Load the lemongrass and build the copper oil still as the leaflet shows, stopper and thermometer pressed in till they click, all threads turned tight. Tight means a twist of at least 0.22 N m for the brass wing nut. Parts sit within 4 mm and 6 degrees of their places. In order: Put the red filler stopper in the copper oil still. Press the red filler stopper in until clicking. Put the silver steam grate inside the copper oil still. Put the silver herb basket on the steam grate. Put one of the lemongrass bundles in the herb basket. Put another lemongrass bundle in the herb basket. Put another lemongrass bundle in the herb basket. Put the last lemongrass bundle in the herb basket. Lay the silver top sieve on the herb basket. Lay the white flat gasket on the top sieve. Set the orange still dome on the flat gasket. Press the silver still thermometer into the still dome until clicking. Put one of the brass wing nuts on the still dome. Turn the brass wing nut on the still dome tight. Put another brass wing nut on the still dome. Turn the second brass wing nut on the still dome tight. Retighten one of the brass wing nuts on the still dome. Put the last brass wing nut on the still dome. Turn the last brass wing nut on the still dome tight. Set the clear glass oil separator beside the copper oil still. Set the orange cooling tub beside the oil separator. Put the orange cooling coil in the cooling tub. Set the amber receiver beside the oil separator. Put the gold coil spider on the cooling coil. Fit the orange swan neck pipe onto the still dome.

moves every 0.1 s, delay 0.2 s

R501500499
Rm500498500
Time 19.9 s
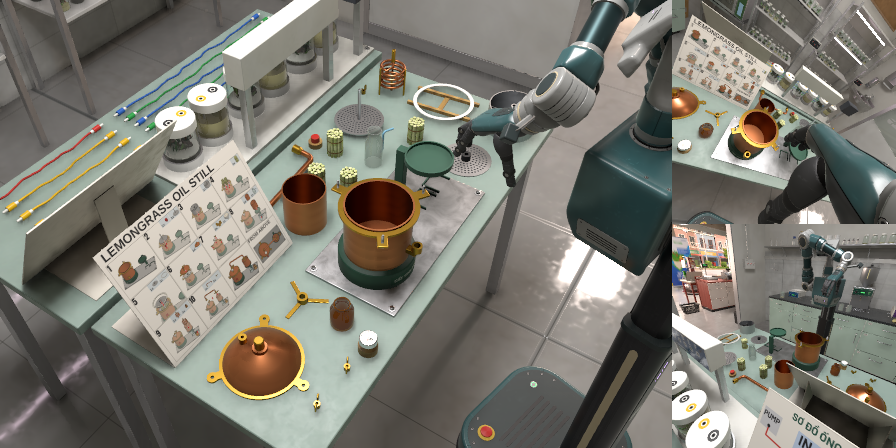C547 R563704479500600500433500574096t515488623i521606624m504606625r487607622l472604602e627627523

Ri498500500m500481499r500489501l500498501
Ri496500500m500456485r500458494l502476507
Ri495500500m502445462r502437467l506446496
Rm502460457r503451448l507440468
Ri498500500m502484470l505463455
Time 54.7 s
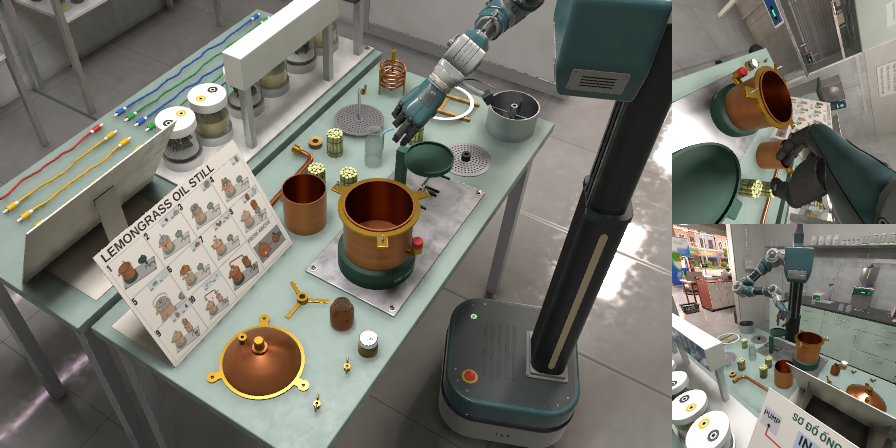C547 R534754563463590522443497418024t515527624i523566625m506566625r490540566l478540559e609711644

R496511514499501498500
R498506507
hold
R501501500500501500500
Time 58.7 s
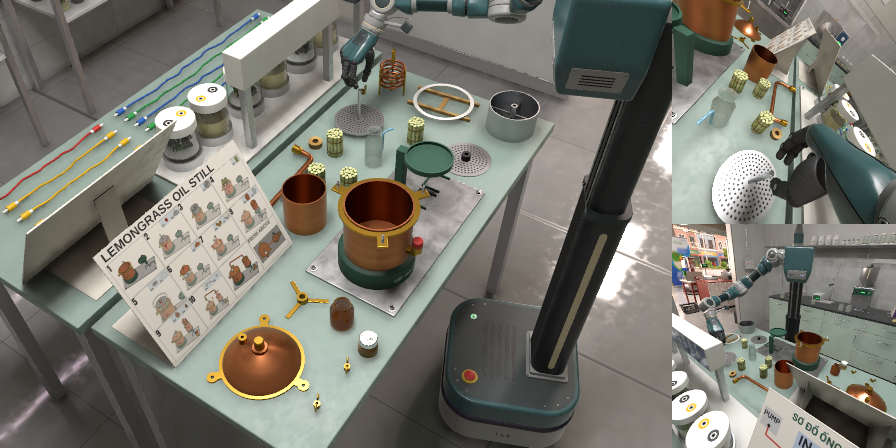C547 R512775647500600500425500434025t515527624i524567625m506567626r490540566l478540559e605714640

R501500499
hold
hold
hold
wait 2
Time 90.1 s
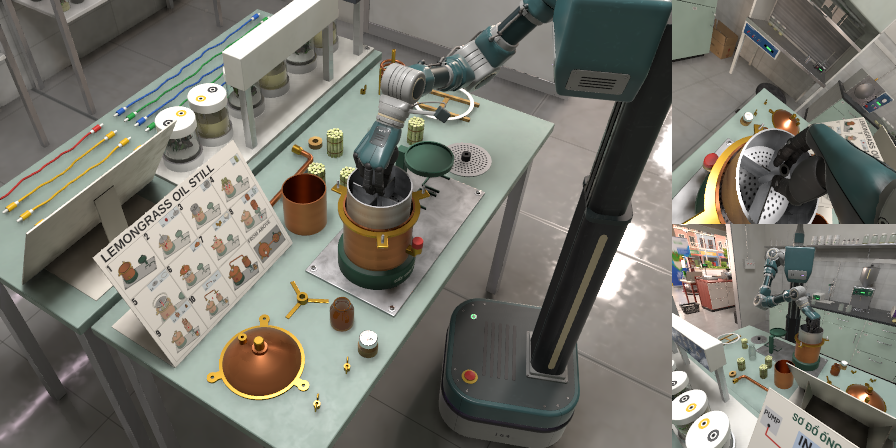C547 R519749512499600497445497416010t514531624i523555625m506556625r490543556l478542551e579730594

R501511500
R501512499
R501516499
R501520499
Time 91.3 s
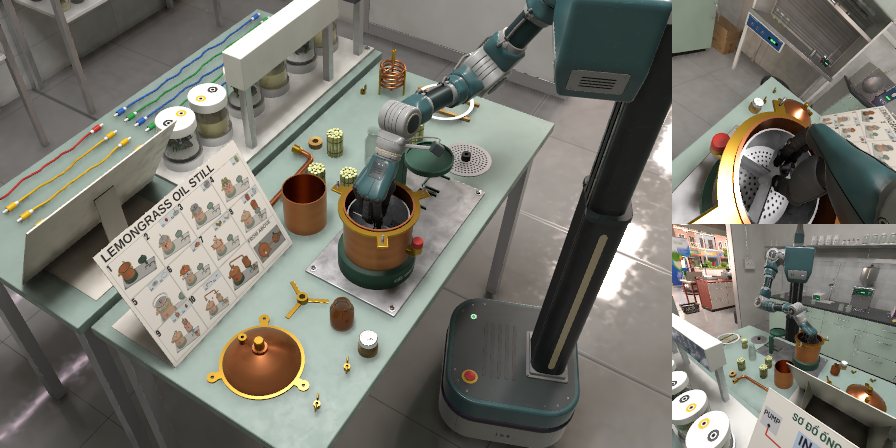C547 R519773513500600497445498416010t514531624i523555625m506556625r490543556l478542551e586734594

R501499499
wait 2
R501500499t500505499i500498499m500496498
Rt500499500i500499500m500499500
Ri500501500m500501500
Rt500499500i500502500m500502500
Rt500498500i500503500m500502500
Rt500497500i500503500m500503500
Rt500492500i500512500m500511500r500499504l500499503
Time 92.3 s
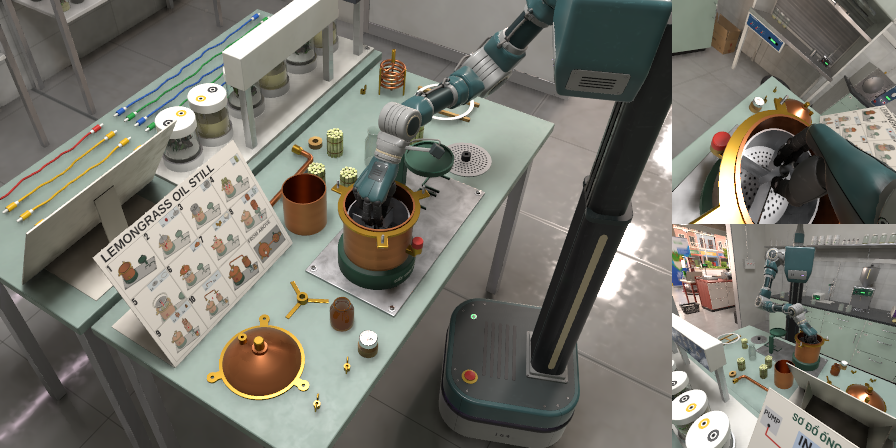C547 R519774512500600497445497416013t514528624i523556625m506558626r490543556l478542551e586734594

Rt501494500i500512500
Rt501498500r500498507l501498506
Rt500502500m501503500
Rt500502500r500501503l500500503
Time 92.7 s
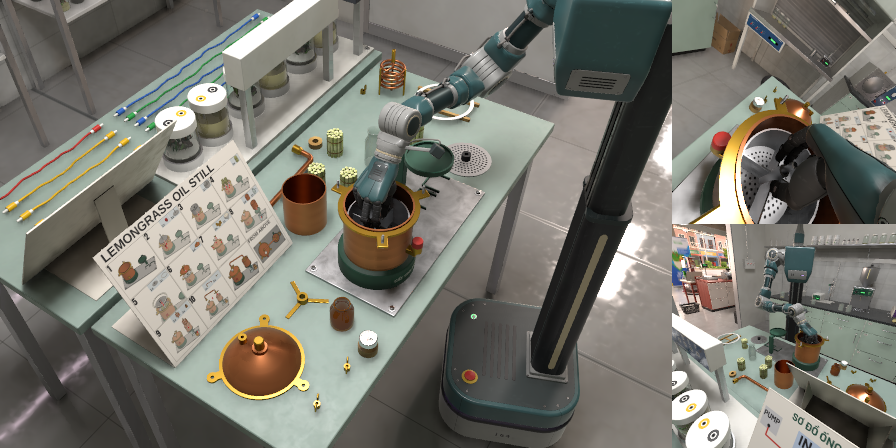C547 R519774512500600497445497416029t514522624i523566625m506567626r490542559l478541553e586734594

Rr500500502l500500502
Rr500500502
Rr500499502
Rl501500501
hold
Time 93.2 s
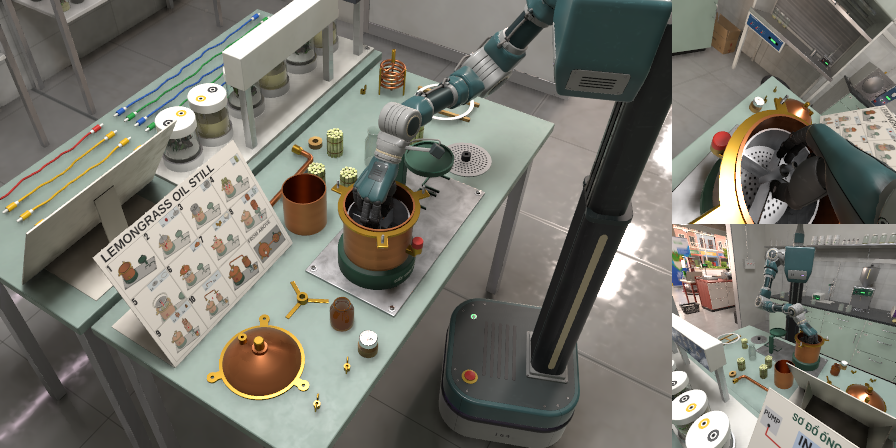C547 R519774512500600497445497416031t515524624i523570625m507570626r490540566l479539559e586734594

hold
R501488499
R501475499
R500469499
R500471499
R500477499
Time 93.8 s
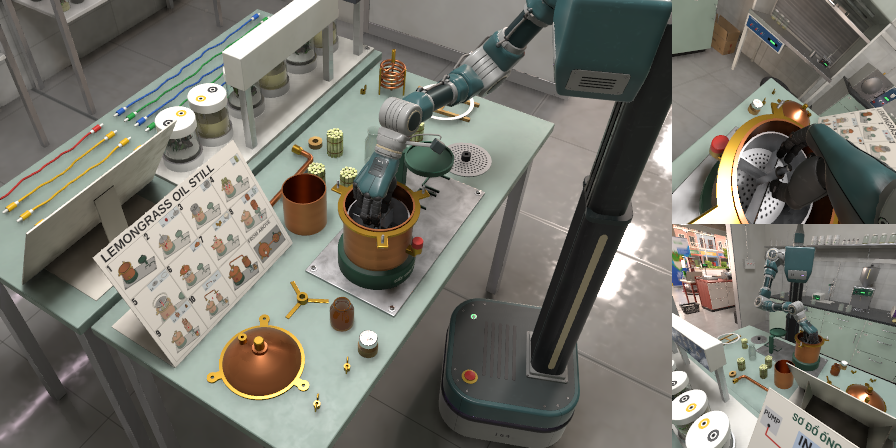C547 R519767512500600497445497416031t515524624i523570625m507570626r490540566l479539559e584733595

R501485499
hold
hold
R501500499
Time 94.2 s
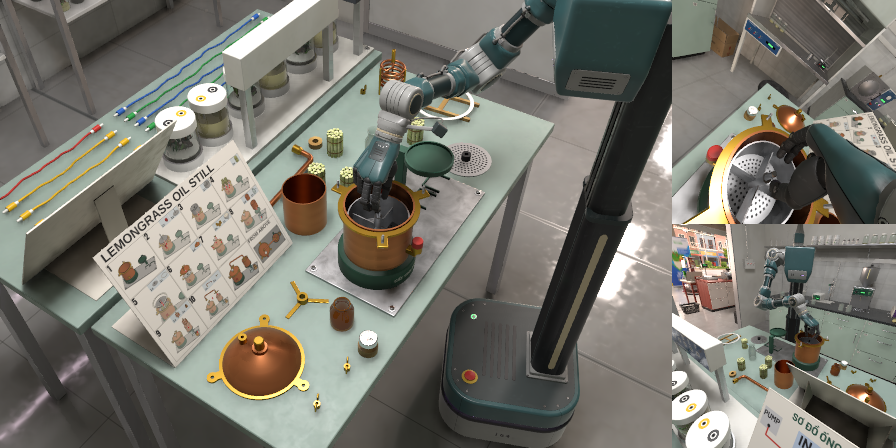C547 R519759512500600497445497416031t515524624i523570625m507570626r490540566l479539559e582731595

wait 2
Rt500496501i500505501m499496498
Rt500486502i498517502m499483486
Rt500474500i496528500m499477469
Rt500470498i495528497m500481461
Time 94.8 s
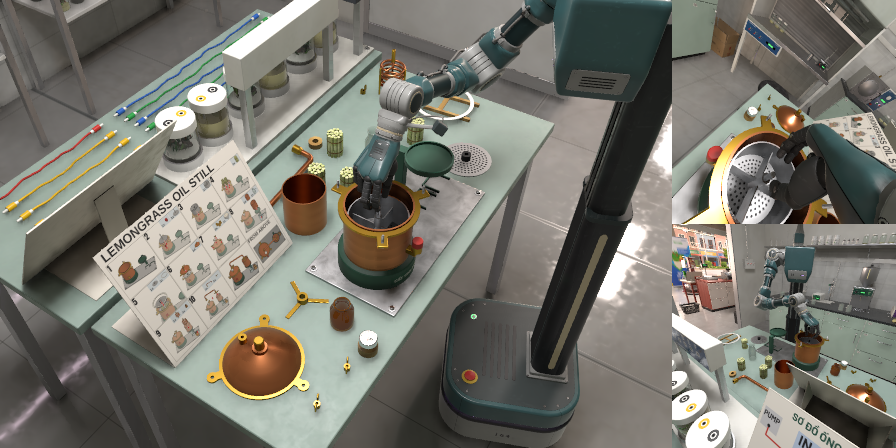C547 R519759513500600497445497416032t515523625i523571626m506569625r490540566l479539559e582731595

Rt500478497i494518496m501492467
Rm501498481
Ri497503499
Rm500499497
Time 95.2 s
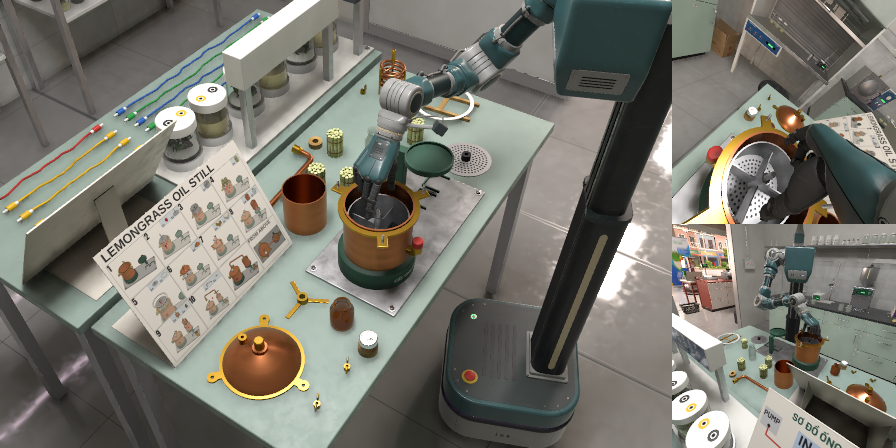C547 R519759513500600497445497416067t515491624i518603624m506544583r490540566l479539559e582731595

hold
R501499499t501501501i500493502
R503492507500498501500t500506501i500486502
R506482519500497502500t500512501i500483501
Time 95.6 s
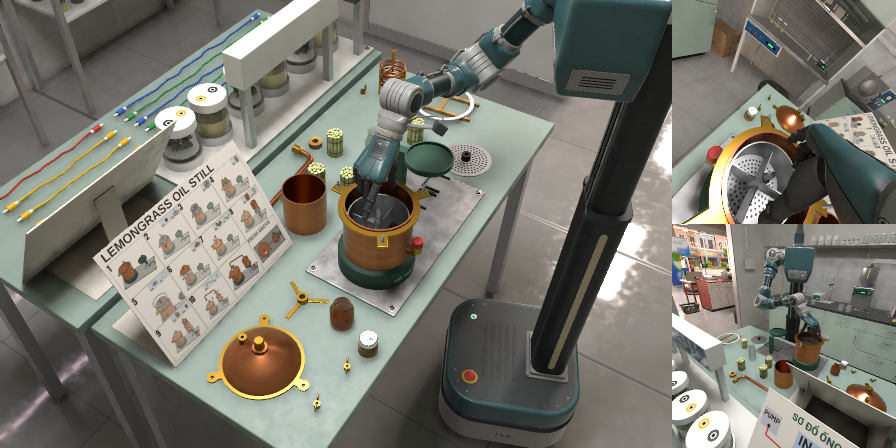C547 R519759513500600497445497416071t515488623i515606624m506543574r490540566l479539559e582731595

R510472531501496503500t500514501i500488500
R512467538501495503500i500490500
R513466542502495503500i500494500
R513468544502495503500t500503498i500496500
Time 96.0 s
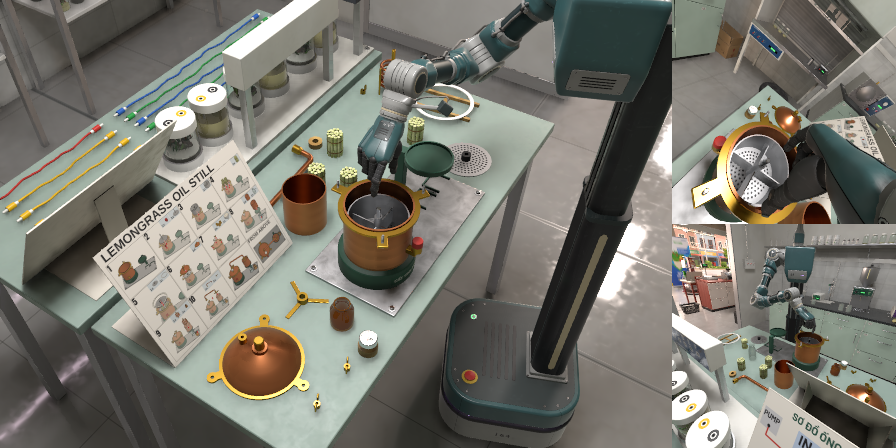C547 R522750522497600497449496414048t515502627i515587625m506543574r490540566l479539559e583730602

R514473546502494503500t500508499
R515479549502494503500t500503500i500495500m500500499
R516484551502494503500i500499500m500501500
R516489552502494503500t500501500
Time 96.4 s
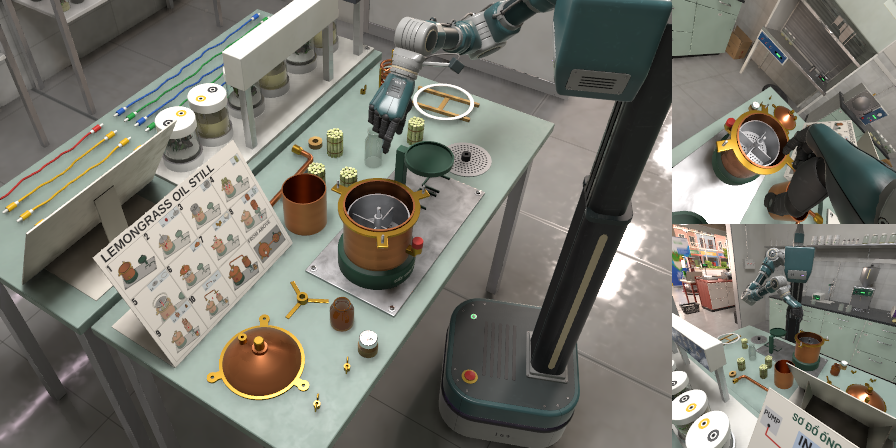C547 R527738542492600499457496410039t515509624i515582625m506543574r490540566l479539559e587724619

R516494553502495502500t500504500i500502500e536479540
R516498553501495502500
R516501553501495503500t500502500i500501500m500499500
R516502553502494503500
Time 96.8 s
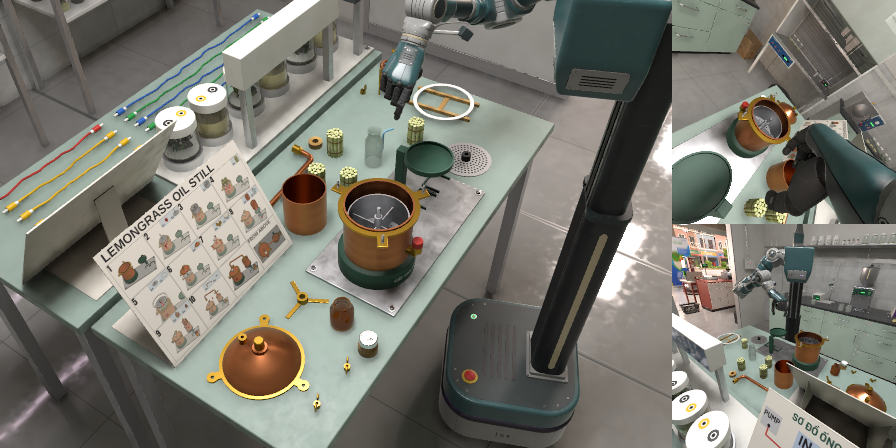C547 R534733564488599501464496407037t515511624i515581625m506544574r490540566l479539559e600715637

R516507552502494503500
R515514550502494503500
R515523547502494504500
R514530544502494504500
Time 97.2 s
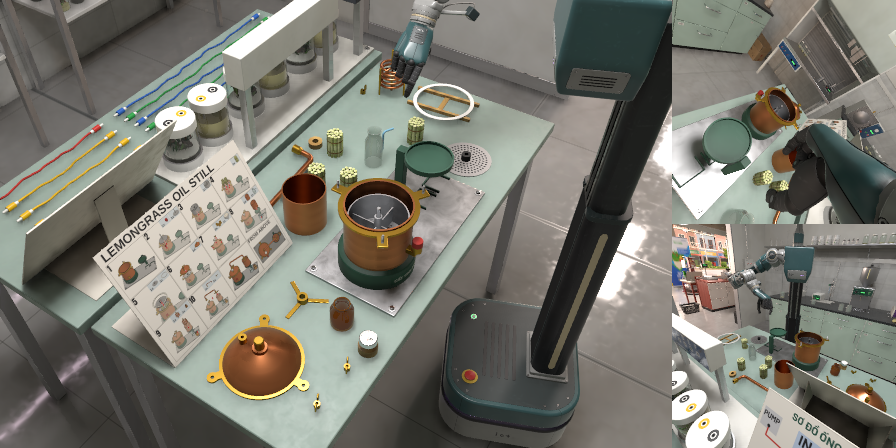C547 R541736590482598501473497404035t515512624i515582625m506543574r490540566l479539559e623698653

R512537538502495503500
R510543533502495503500
R509547529502494504500
R509548528502494504500
